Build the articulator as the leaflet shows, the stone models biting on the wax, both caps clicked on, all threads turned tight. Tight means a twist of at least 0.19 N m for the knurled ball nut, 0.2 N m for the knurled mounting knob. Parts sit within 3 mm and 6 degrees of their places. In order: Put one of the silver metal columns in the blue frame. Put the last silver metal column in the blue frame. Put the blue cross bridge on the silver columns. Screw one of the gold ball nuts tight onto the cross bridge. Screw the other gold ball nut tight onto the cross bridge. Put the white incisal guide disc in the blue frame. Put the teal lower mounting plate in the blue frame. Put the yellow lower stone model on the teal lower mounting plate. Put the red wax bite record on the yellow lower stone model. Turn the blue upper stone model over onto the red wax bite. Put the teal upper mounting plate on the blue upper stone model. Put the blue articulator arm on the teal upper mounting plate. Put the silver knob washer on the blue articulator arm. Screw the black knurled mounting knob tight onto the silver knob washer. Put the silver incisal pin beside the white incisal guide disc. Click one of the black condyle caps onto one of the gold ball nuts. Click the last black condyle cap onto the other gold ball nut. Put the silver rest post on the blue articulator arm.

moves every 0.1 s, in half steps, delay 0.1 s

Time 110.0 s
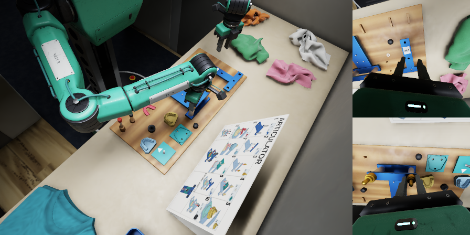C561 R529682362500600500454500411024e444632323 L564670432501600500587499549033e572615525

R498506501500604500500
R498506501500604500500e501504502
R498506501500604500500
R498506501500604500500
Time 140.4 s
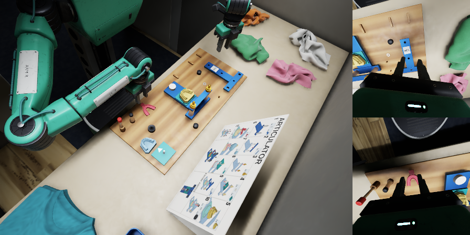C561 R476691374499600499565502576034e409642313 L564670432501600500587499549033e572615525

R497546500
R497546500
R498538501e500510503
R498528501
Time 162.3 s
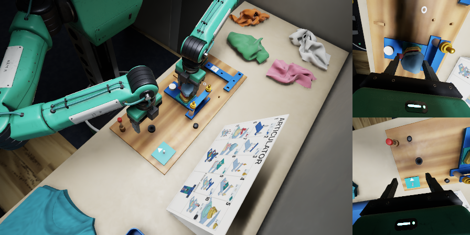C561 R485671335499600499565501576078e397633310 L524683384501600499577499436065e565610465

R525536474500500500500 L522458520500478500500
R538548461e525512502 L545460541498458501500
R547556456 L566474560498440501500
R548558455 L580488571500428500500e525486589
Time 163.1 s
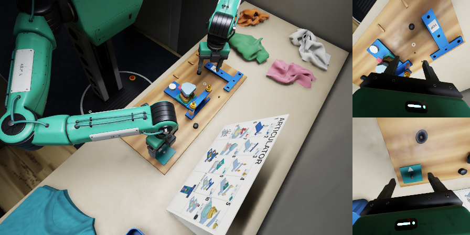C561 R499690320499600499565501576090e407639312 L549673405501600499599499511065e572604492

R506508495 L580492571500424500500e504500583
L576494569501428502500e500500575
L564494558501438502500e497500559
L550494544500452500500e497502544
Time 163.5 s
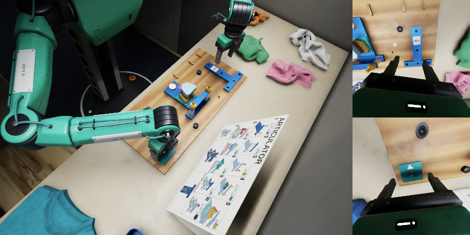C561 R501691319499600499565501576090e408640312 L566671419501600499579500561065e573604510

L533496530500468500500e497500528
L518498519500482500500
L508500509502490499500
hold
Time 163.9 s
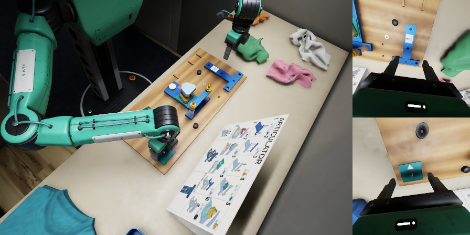C561 R501691319499600499565501576090e408640312 L573670425500600499564501577065e572604518

hold
hold
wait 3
R498516501500498500500
R498530501
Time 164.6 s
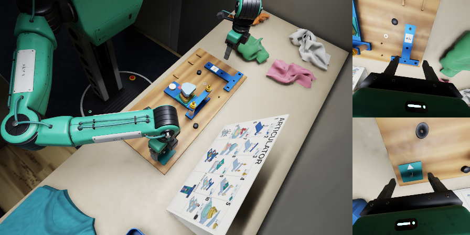C561 R501691319499600499565501576090e408640312 L573670425501600499563500578065e572604518

R498542501
R498544501
R498538501
R498528501
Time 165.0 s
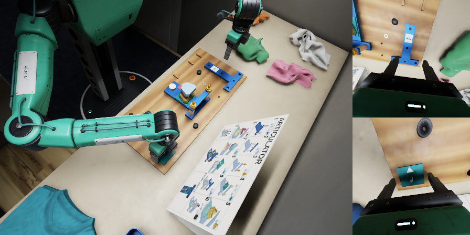C561 R501699319499600499564501577090e408643313 L573670425501600499563500578065e572604518

R500514500
hold
R498500501
R497500503500498500460
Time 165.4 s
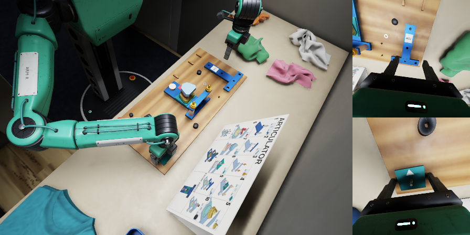C561 R501703319499600499564501577090e408645313 L573670425501600499563500578065e572604518

R498500501500498500460
R498502501500500500460
hold
hold
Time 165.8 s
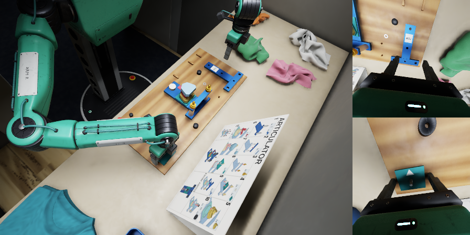C561 R501703319499600499564501577090e408645313 L573670425501600499563500578065e572604518

R498500501
R498500501499500498460
R498500501499500498490
R498500501500500500490
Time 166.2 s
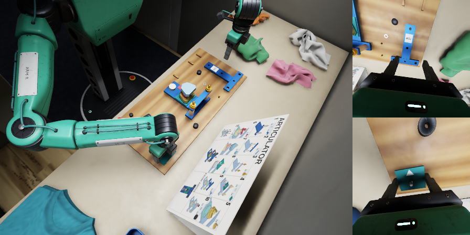C561 R501703319499600499564501577073e408645313 L573670425501600499563500578065e572604518

R498500501500500500490
hold
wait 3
R500486503
R502470509
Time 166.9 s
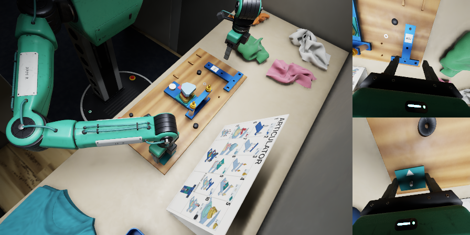C561 R501703319499600499564501577073e408645313 L573670425501600499563500578065e572604518

R511452535
R520442564e534474500
R524440582 L500502503
R527440589
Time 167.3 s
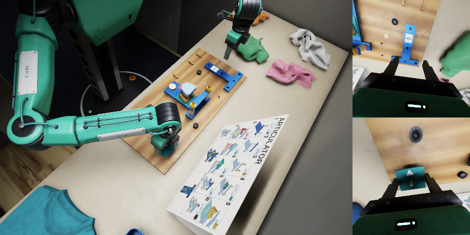C561 R503693326500600499564501577073e411642313 L573670425501600499563500578065e572604518

R529442591
R529442591
R530444592
R529446591
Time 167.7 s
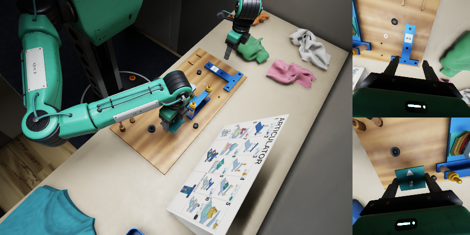C561 R509680345499600498564502577073e423638315 L573670425501600499563500578065e572604518

R530464595e570482525
R531482599e571488529
R531502599e575500537
R528514593e569510539
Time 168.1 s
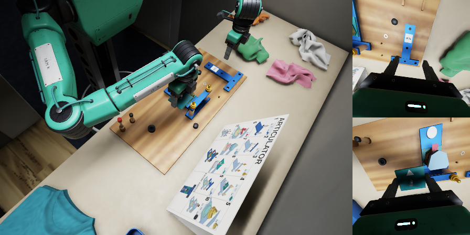C561 R516672365499600498564502577073e438635320 L573670425501600499563500578065e572604518

R524520576e554512533
R519518557502500499500e541510528
R513518534e525510518
R507518515e513506510
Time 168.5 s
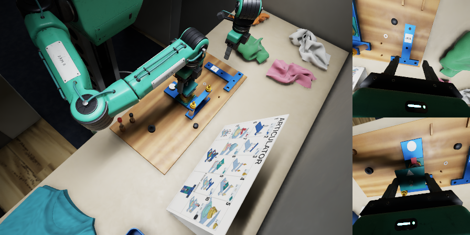C561 R522675382499600498564502577073e450637327 L573670425501600499563500578065e572604518

R501512504e503506503
R498504501e501502502
R497502500500500500500
hold
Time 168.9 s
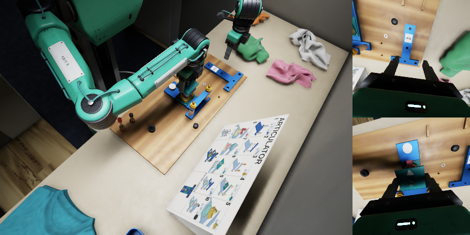C561 R523678384500600499564501577073e451638328 L573670425501600499563500578065e572604518

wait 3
R496500498
hold
R497500500
hold
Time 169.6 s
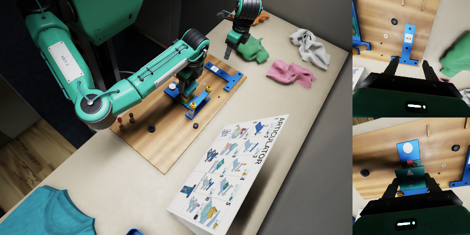C561 R523678384499600499564501577073e451638328 L573670425501600499563500578065e572604518

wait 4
R500506500
R501514502
R501516502
R500514500
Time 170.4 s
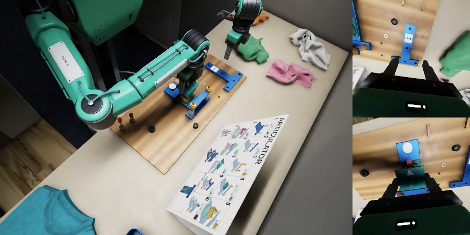C561 R524679384499600499564501577073e451639328 L573670425501600499563500578065e572604518

R497510500
hold
hold
R498502501500502500510
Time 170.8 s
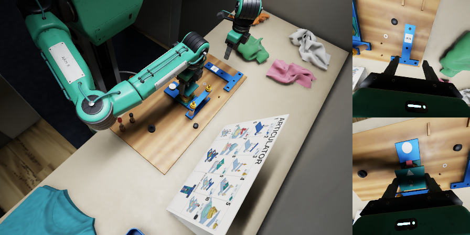C561 R524681384499600499564501577073e451640329 L573670425501600499563500578065e572604518

hold
hold
hold
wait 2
R497488500500498500500 L497512497500500500491
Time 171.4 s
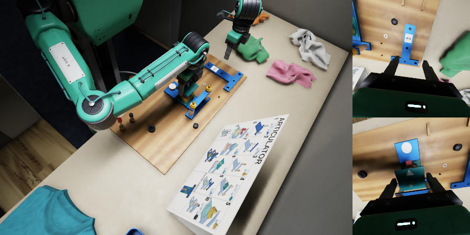C561 R524681384499600499565501576083e451640329 L573670425501600499563500578065e572604518

R495472497500496500500 L498528491
R483454483500482500500e487460485 L500550484
R466444466500462500500e467436470 L500568479
R448458447500444500500e444450461 L499570477
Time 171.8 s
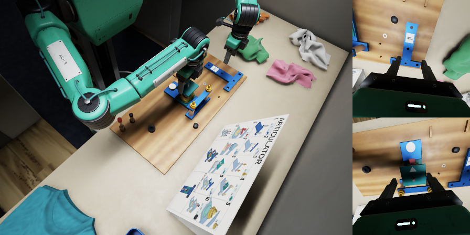C561 R522674381499600499557501582083e450636327 L573678423501600499563500578056e573606516

R439482436500432500500e424476456 L497562481
R435498432501426502500e420494460 L500542487499500498500
R435502432501424502500 L499526493
R436504433500424500500 L500512497
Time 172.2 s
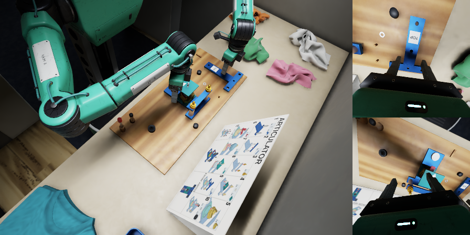C561 R509670368499600499509501600083e435629318 L573689419501600499563500577056e574611510

R435506432498424501500 L497504500
R435504432498424501500
R436504433500426500500
R439504436500428500500
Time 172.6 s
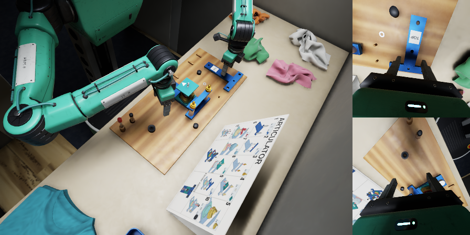C561 R496670353500600499454501589083e416630312 L573690419501600499563500578056e574612509

R444504440498434501500e427490491
R453504450498444501500
R462504461498456501500
R474502475498470501500
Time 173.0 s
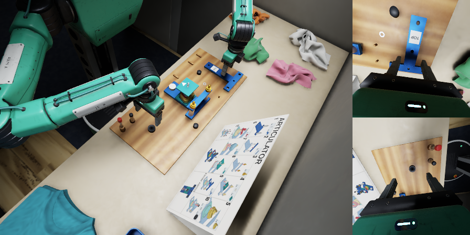C561 R485671341500600499420500560083e399629310 L573690419501600499563500578056e574612510

R484502484500482500500
hold
hold
R498500501
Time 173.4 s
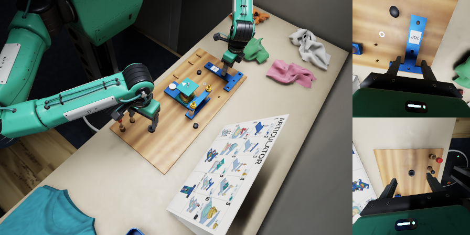C561 R482671338500600499413500550083e394629310 L573690419501600499563500578056e574612510

hold
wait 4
L498514501
L498526501
L498536501
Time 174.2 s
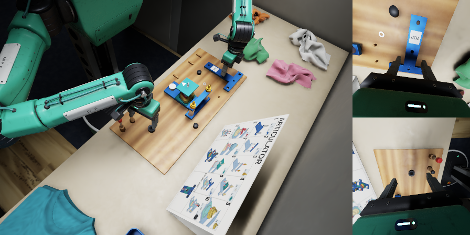C561 R482671338500600499413500550083e394629310 L573692419501600499563500578056e574613509

L500538500
L500532500e501510486
L498524501501502502500e501506489
L498512501e501502494
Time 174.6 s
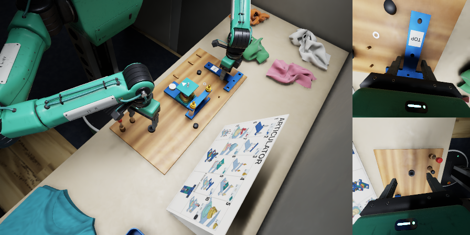C561 R482671338500600499413500550083e394629310 L574699418501600499563500577056e574616508

L498506501500500500500
L498500501
L498500501500500500460
L498500501500500500460
L498500501500500500460
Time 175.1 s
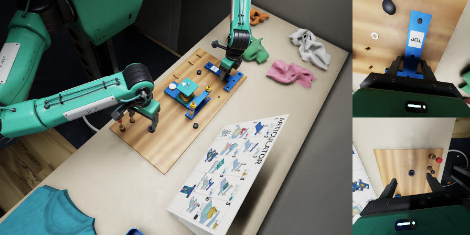C561 R482671338500600499413500550083e394629310 L573700418500600500564500577052e574616507

L498500501500500500490
L498500501500500500490
L498500501500500500490
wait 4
L497488500
L493472498
L480450485
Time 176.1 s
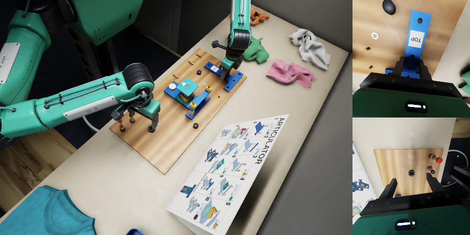C561 R482671338500600499413500550083e394629310 L573699418500600500564500577039e574616507

L465436474
L451428463e495460465
L444426458
L440430453
